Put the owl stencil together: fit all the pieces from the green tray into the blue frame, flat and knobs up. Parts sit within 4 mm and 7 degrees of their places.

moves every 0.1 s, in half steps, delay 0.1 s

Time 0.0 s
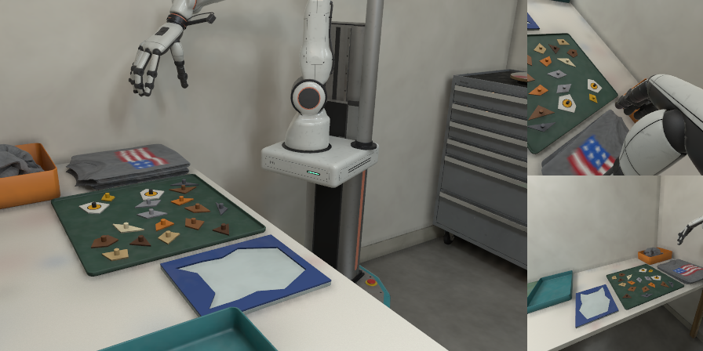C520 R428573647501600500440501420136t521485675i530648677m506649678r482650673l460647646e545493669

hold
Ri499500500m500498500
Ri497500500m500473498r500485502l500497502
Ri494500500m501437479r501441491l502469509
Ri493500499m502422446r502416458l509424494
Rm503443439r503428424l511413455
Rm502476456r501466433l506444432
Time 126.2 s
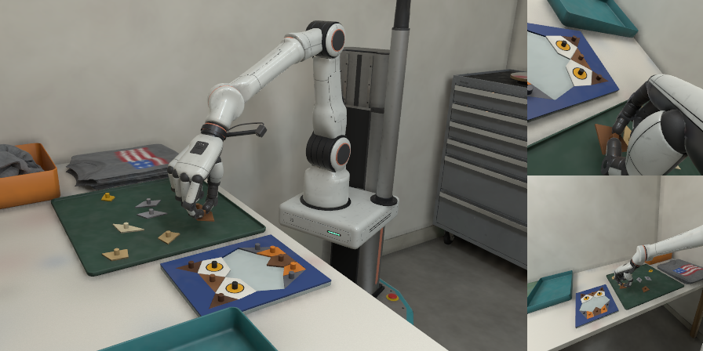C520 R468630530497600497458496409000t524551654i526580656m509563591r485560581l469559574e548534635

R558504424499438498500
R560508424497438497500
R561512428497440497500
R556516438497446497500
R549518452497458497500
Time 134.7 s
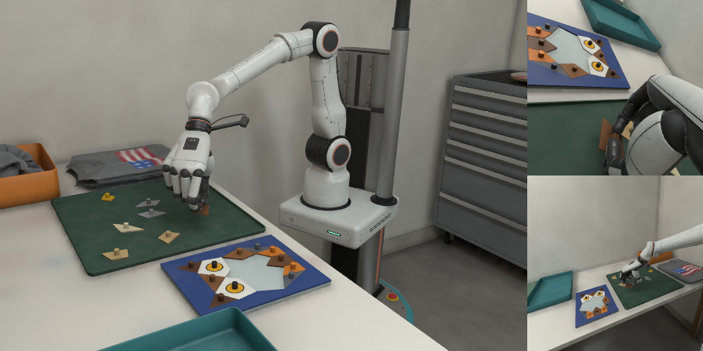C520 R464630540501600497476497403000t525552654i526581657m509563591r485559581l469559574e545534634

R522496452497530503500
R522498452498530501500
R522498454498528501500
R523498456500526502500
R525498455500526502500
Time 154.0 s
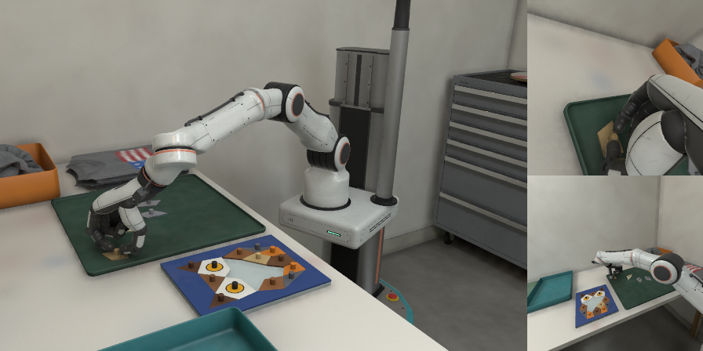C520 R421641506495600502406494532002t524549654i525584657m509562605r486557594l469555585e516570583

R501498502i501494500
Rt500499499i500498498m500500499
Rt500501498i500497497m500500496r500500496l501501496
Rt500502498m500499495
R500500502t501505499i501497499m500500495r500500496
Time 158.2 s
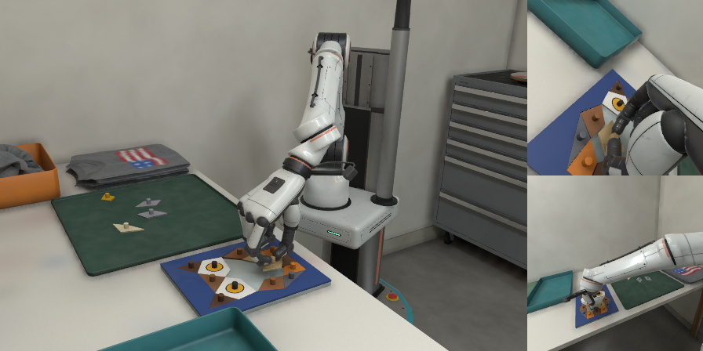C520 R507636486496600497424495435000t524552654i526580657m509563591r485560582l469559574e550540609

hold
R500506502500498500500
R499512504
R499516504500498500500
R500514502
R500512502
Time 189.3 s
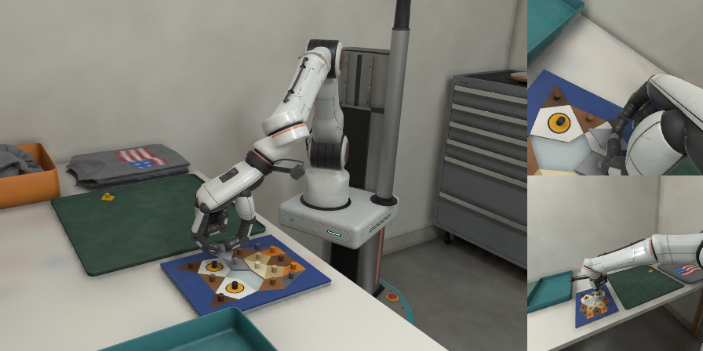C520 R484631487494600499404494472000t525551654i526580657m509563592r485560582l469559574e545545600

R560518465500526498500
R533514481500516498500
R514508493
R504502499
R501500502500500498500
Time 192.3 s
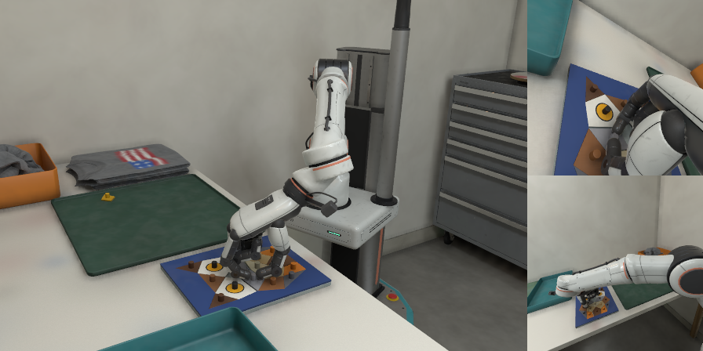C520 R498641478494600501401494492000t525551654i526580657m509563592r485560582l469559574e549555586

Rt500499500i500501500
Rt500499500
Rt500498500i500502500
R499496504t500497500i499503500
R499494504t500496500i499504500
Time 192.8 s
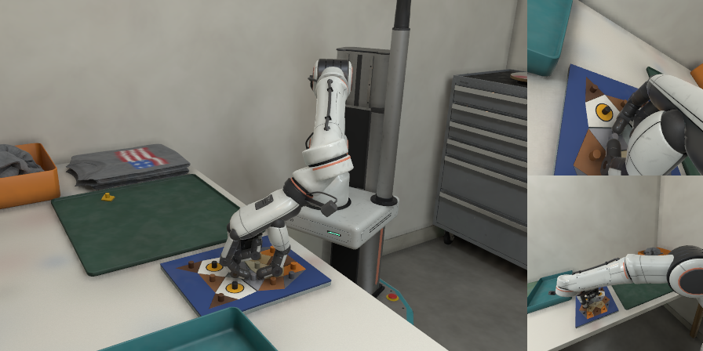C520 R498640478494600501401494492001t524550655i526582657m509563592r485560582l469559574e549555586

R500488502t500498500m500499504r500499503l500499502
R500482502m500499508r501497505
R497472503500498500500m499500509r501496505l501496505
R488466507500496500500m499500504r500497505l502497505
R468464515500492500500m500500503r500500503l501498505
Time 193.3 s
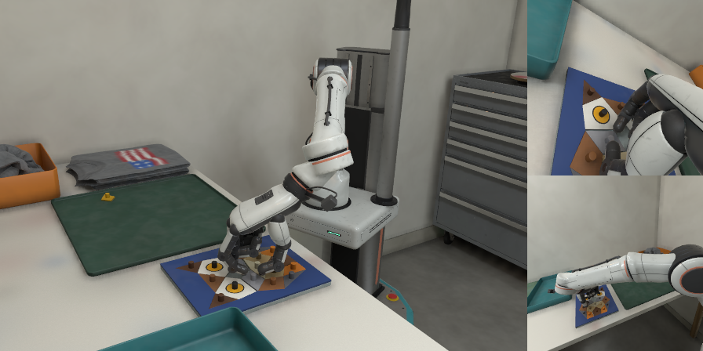C520 R497637478494600501401494491006t524547655i525586657m509562599r486557586l469557577e549554587

R445468524500486500500m500500503r500500503
R419476538498480500500r500500503l500500503
R402488548498474500500m500500503r500500503
R391494558498470500500m500500503l501500502
R388496563498470500500r500501502l500501502
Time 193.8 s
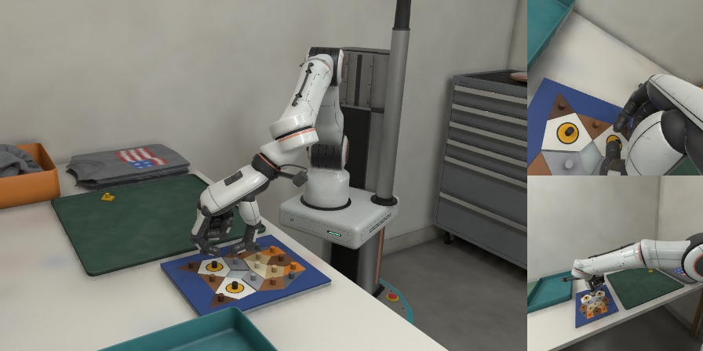C520 R480630486494600500403494475006t524547655i525586657m509561603r486556592l470555583e543547597

R388496571498470500500
R391496576498470500500
R392496581498470501500
R398496580498472501500
R406498580498474501500
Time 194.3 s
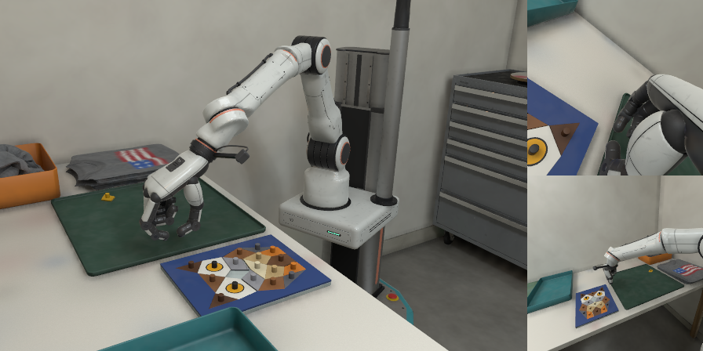C520 R451630505496600499415496448006t524547655i525586657m509561605r486557594l469555585e535542611

R418496575498476501500
R424498576500476502500
R428498577500476500500
R429498579498476500500
R430498584498476500500
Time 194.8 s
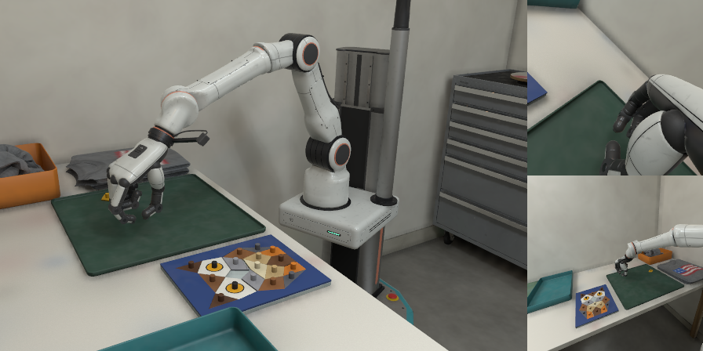C520 R428630526496600497431496428006t524547655i525586657m509561605r486557594l469555585e527542618

R431498588500476500500
R434500595500474500500
R431500605500470500500
R432502611500470500500
R435508616500470500500
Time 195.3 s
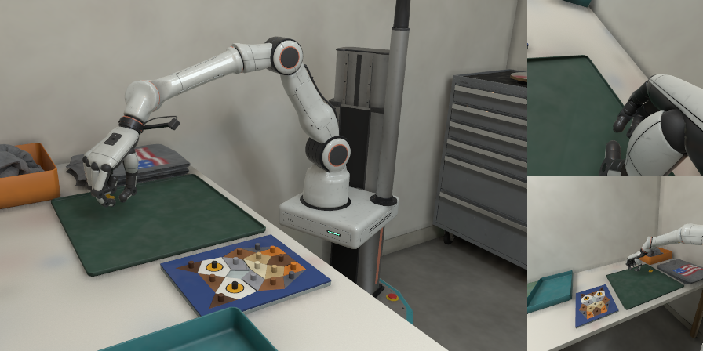C520 R409630551497600496451495413006t524547655i525586657m509561605r486557594l469555585e515546625

R443514614500470498500
R451518607500472498500
R460522595502476499500
R473524576502480499500
R486520550502486499500
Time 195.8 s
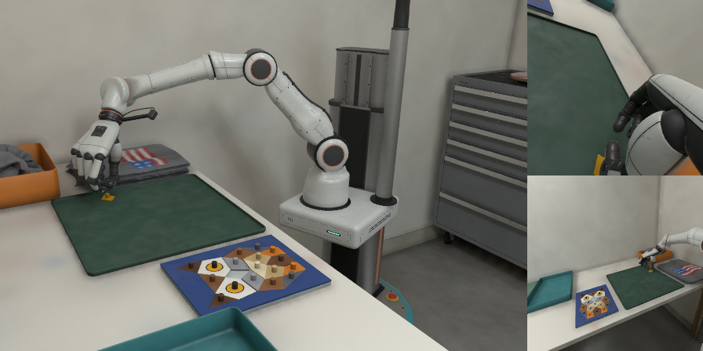C520 R394634580498600494476494403006t524547655i525586657m509561605r486557594l469555585e499555633

R494514525
R500506508
hold
hold
hold
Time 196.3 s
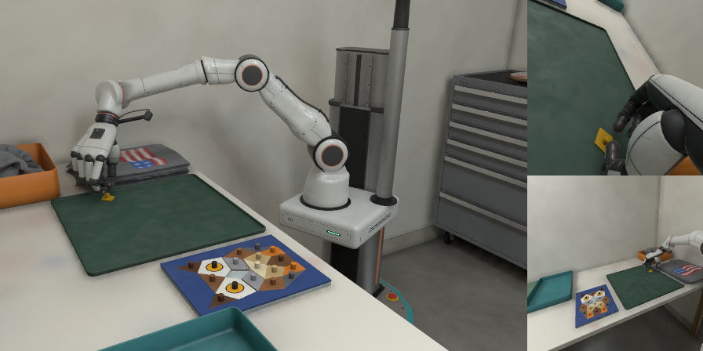C520 R392637587500600495482495402006t524547655i525586657m509561605r486557594l469555585e494559636

hold
hold
R504498499
R505498497
R504496499
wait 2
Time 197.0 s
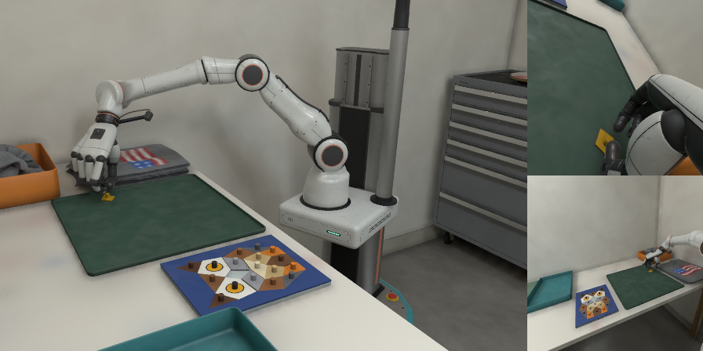C520 R392637587500600495482495402006t524547655i525586657m509561605r486557594l469555585e495559635

R502506500
R502514500
R504516501
R504514501t500503500i500496500
R502510500t500505500i501494500
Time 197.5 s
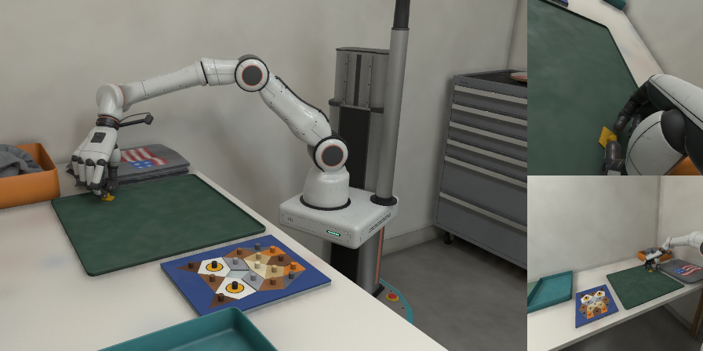C520 R392641587500600495482495402006t524547655i525586657m509561605r486557594l469555585e494559635

R502508500
Rt500504500i501494499
Rt500499500i500498499
Rt500501499i500497498m500501498r500501498l501500498
Rt501502498i501497498m500499495r500500496l501501496
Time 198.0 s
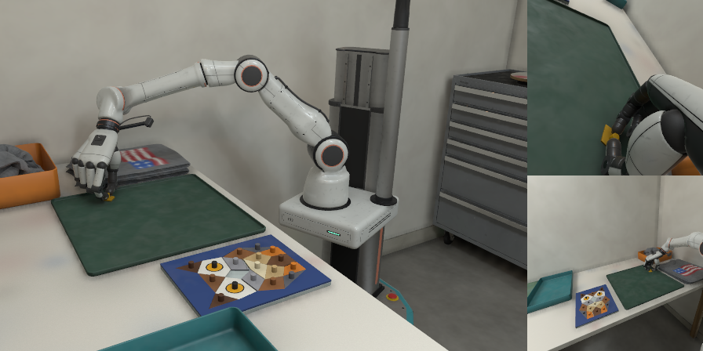C520 R392642587500600495482495402000t524550655i526581657m509561605r486557594l469555585e494560635

R502498500t501504498i501496498m500499495r500500496
R502500500m500500495r500500496l501501496
Rt500503499m500500495r500500496l501501497
Rm500500496r500500496l500501497
Rm500500496r500501496l500500497
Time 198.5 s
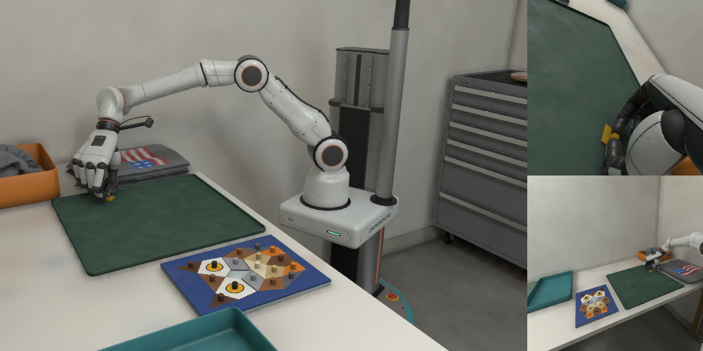C520 R392642587500600495482495402000t525551654i526580656m509561597r486557587l470557579e494560635

Rm500501496r499501496l500501497
R502494500
R502474500m500501497r499501498l500501498
R502454500
R505460497m500501499r500502498
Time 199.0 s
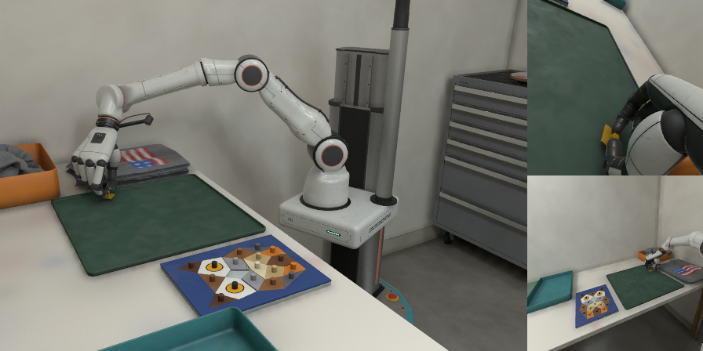C520 R392639587500600495482495402000t524551654i526580656m509562592r486558583l469558575e494559635

R507478489500504500500
R513478470500510500500
R523466450500518500500
R537470425500526500500
R547484409501532502500
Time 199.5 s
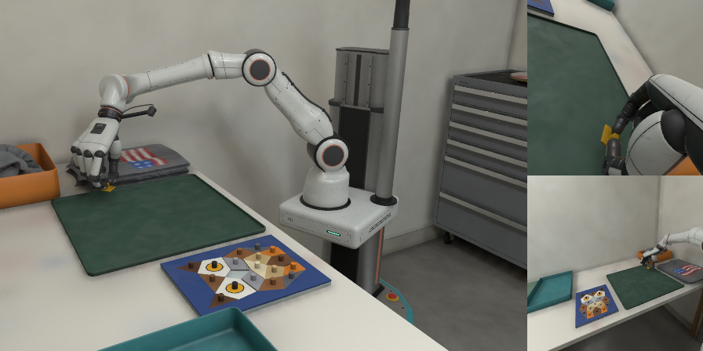C520 R395631579500600495472495404000t524551654i526580656m509563592r486560582l469558574e499555633

R556492396501538502500
R561494395500540502500
R558496405499536504500
R559498411499534504500
R559496420500530502500
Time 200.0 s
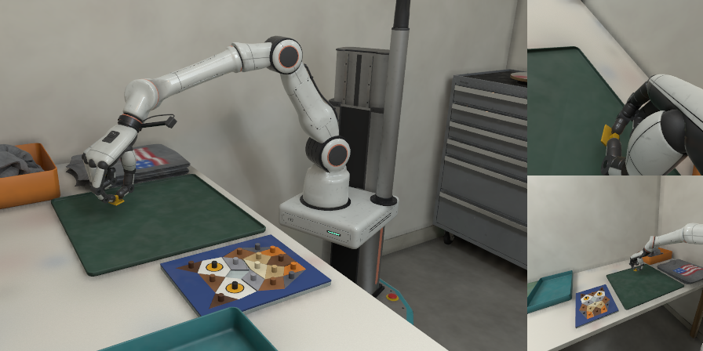C520 R409630552498600497440496420000t524551654i526580656m509563592r486560582l469558574e517545626

R557496427500528502500
R553498433500528502500
R555498435500526502500
R557498436500526502500
R558498440500526500500
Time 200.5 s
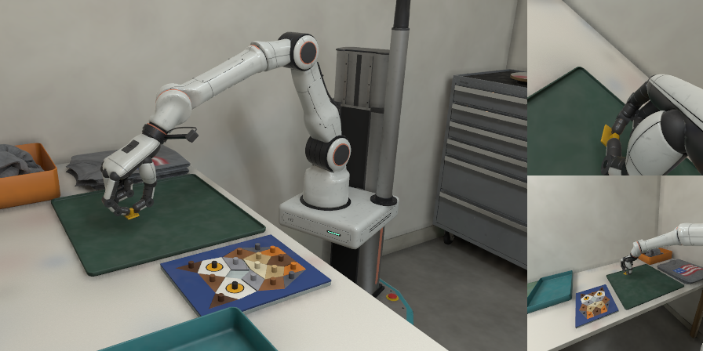C520 R424630532496600497421495439000t524551654i526580656m509563592r486560582l469558574e527541621

R563498437500528500500
R568498434500530500500
R574498434500532500500
R585500430502536500500
R592500428502538500500
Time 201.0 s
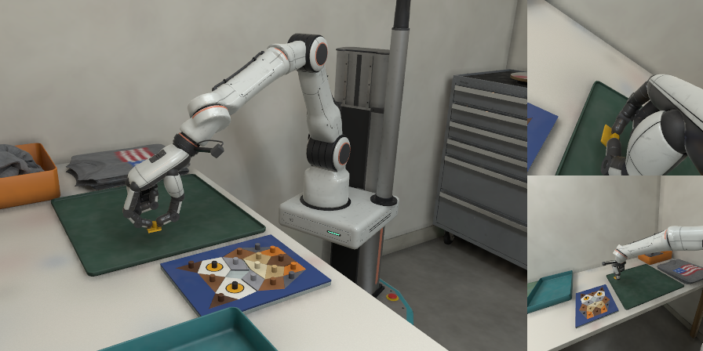C520 R442630514495600498407494465000t524551654i526580656m509563592r486560582l469558574e534541613

R598502427502540499500
R599502433502540499500
R602506438502540499500
R602510443500538498500
R604516445500538498500
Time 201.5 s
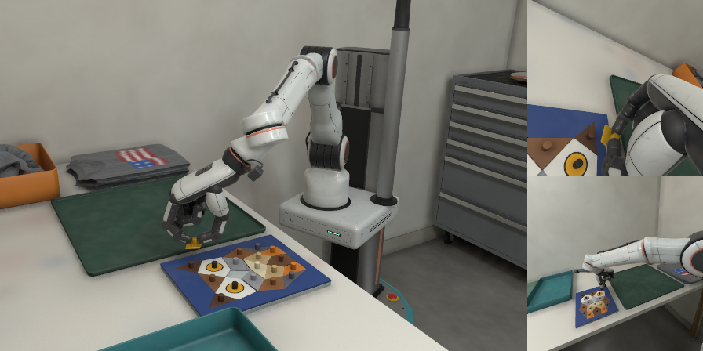C520 R469630495493600500400493503000t524551654i526580656m509563592r486560582l469558574e540548597

R595518455503534497500
R576520467503526497500
R552516480501518496500
R529512491501510496500
R513508499501504496500
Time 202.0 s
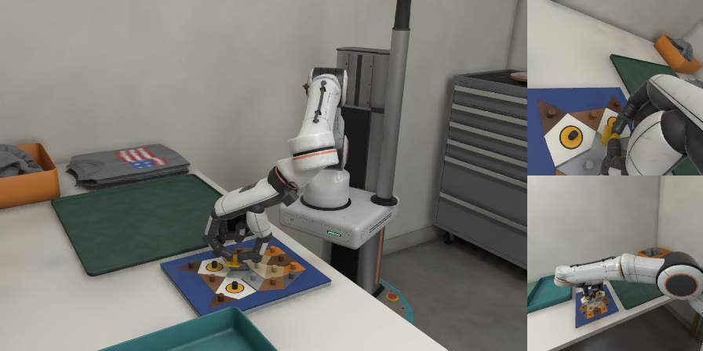C520 R489634484493600501404493528000t524551654i526580656m509563592r486560582l469558574e546560581

Rt501504498i500497499
R501500502
hold
hold
hold
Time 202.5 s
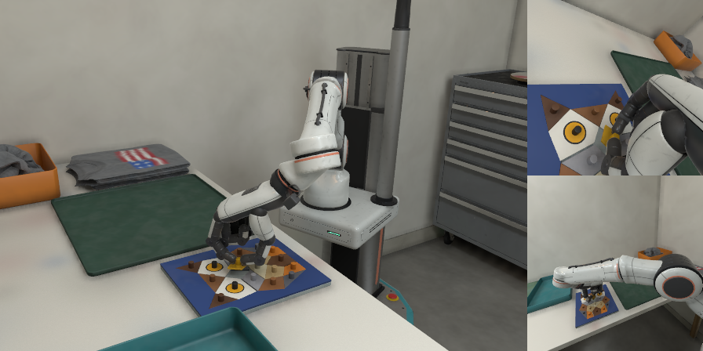C520 R490635484494600502404494529000t525551654i526580657m509563592r486560582l469558574e546561579

hold
R497500505
hold
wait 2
R500504502
R498512501
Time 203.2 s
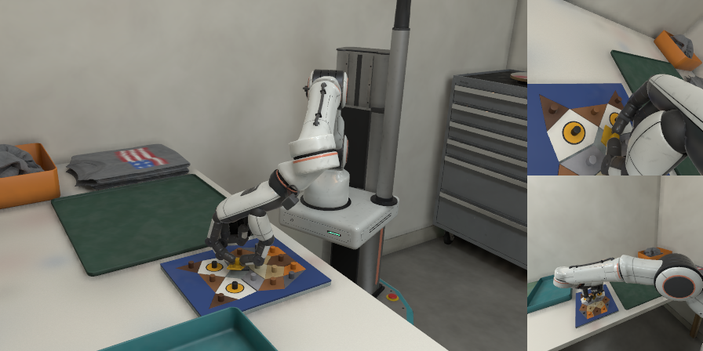C520 R490636484495600502404494529000t525551654i526580657m509563592r486560582l469558574e546561580

R496516501
R498514501
R500512502500498500500
R500508502
R500504502
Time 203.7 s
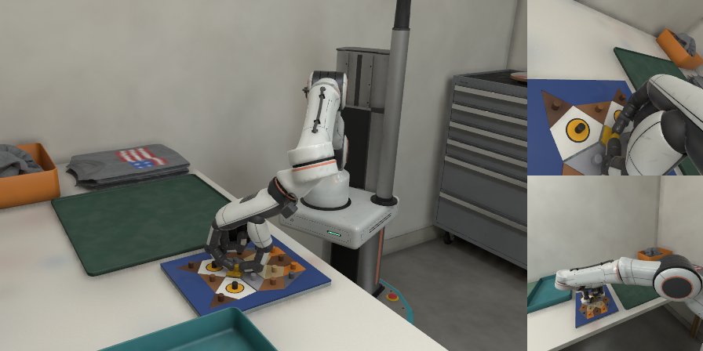C520 R489640484495600502404494528000t525551654i526580657m509563592r486560582l469558574e545562579

R500502502
Rt501503499
hold
hold
Rt500501499i500498499
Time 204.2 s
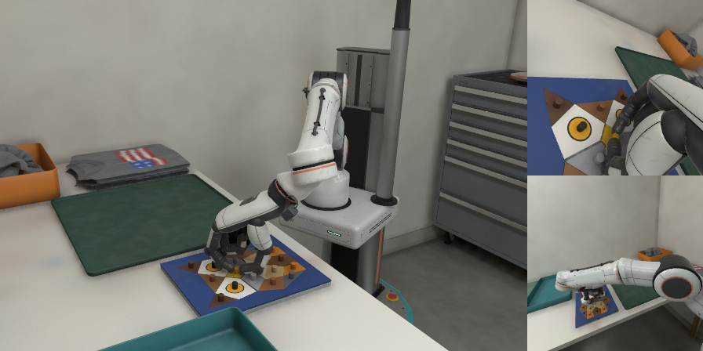C520 R489641484495600502404494528000t525551654i526580657m509563592r486560582l469558574e545562579

R499496504t499500500i500499500
Rt500499500i500501500
Rt500499500i500502500
Rt501498500i500503500
R501492502t500497500i499503500
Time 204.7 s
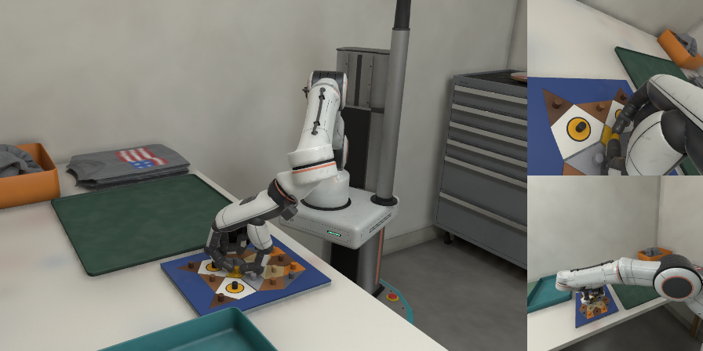C520 R489641484495600502404494528001t524550654i526581657m509563592r486560582l469558574e545561579

R501476502t500497500i499503500m500500501r500500501
R501454502i500503499m500499506r500499503l500499502
R503430503t500494500i499507499m500500508l500500504
R511410505t499488503i498512500m500500509r500498508l500500505
R534404512t498484504i498515502m500500503l500500505
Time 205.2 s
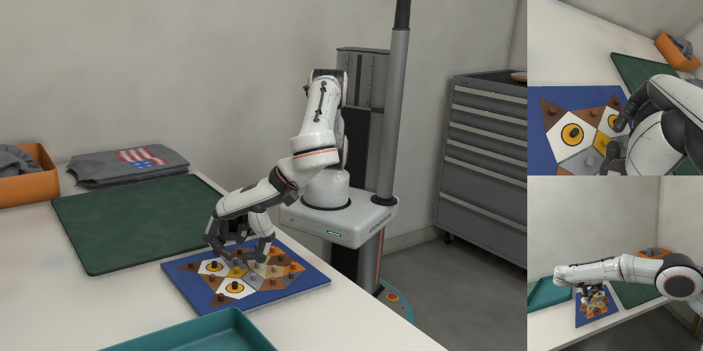C520 R490631484494600502404494528007t525546654i525587656m509562597r486559584l469558576e546560580

R559416519t498489503i498512503m499500503r500499506l500499502
R586444529t499494501i499506502m499499504r500500503l500500502
R604470538r500500503l500500502
R607488543
R602498545l501499501
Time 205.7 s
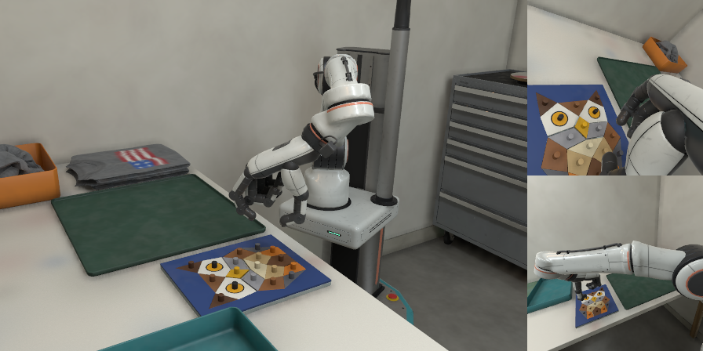C520 R508613490494600501404494528030t523530657i523602659m508562604r486557592l469558582e553552588

R584502543500500498500l501499501
R559500535
R537500524l501499501
R518500513
R505500505l500499501
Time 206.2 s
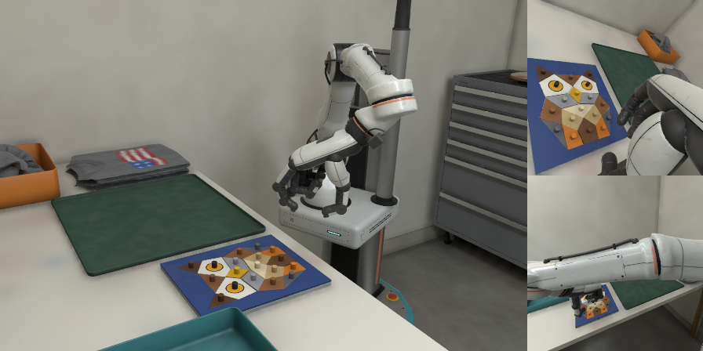C520 R528612499494600500404494528030t523530657i523602659m508562605r486557593l470556583e560546598

Rl500499501
hold
hold
hold
hold
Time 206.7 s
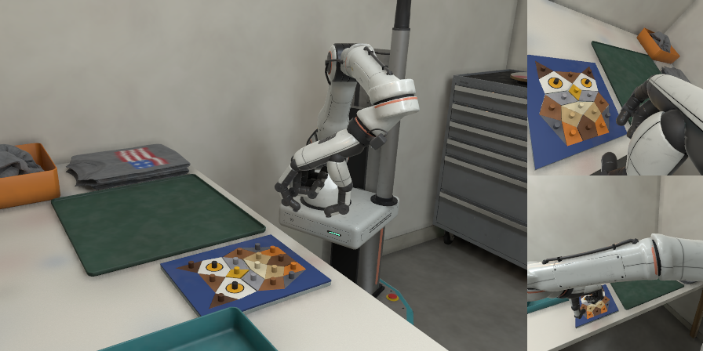C520 R529613499495600501404494528030t523530657i523602659m508562605r486557594l470555585e560546597

hold
hold
hold
hold
hold
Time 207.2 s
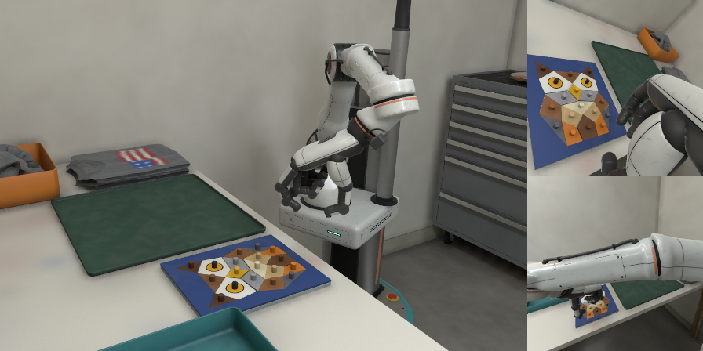C520 R529613499495600501404495528030t523530657i523602659m508562605r486557594l470555585e560546597

done
